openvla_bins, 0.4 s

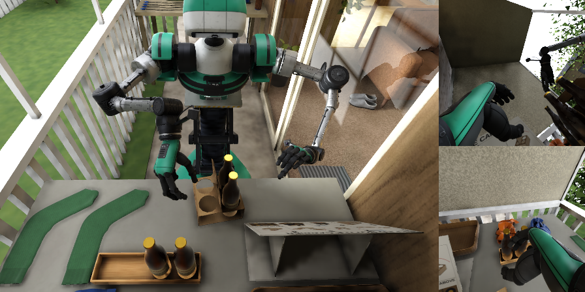R -87 112 671, 47 76 45, -50 64 -58, 44, tips 15 17 124, 24 76 125, 6 76 125, -10 40 66, -21 39 59. L 202 77 807, -68 63 -37, 18 63 75, 57, tips 15 -10 124, 21 -83 126, 4 -83 125, -13 -83 122, -28 -85 109. Base. Camera 865, 3 -67 -74

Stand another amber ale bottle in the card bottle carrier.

85 177 96 127 146 145 116 128 128 128 128 128 128 128 128 128 128 128 128 128 128 128 128 128 128 128 128 128 153 128 128 128 128 128 128 128 128 128 128 128 128 128 128 128 128 128 128
